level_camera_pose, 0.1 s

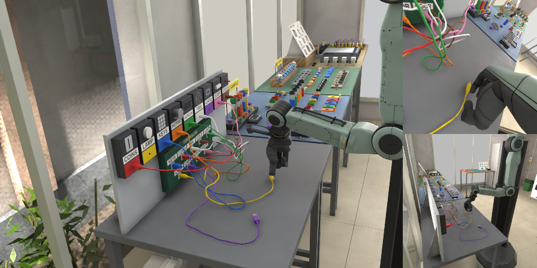R 207 657 1216, -11 96 -26, 24 28 93, 11, tips 22 35 129, 23 78 131, 8 53 89, -13 48 79. Base. Camera 1550, -3 36 93, 100 8 0
R552664554489596474524528593011t500500500i500500500m500500500r500500500 B500500500

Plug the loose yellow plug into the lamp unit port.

R552665554485598486547520586012i501501499
